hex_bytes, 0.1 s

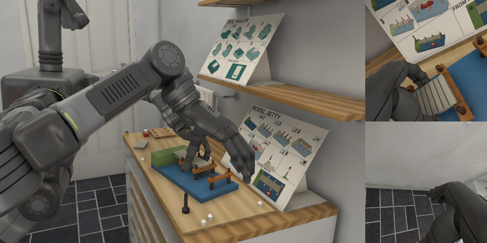R 65 242 517, 0 100 0, 97 0 -25, 96, tips 15 -12 123, 21 106 124, 4 106 125, -13 107 122, -28 104 102. L 62 466 1063, 0 100 -1, -82 -1 -58, 56, tips 14 -8 125, 24 -80 126, 6 -80 126, -10 -43 56, -22 -41 51. Base. Camera 1295, 0 27 96, 100 0 0

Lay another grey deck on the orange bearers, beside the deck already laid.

8008008008008008000008008008008008008008008008008008008008008008008017FF7EE80080080060B80080E8018007F28018007F1801800800800800800800800800800
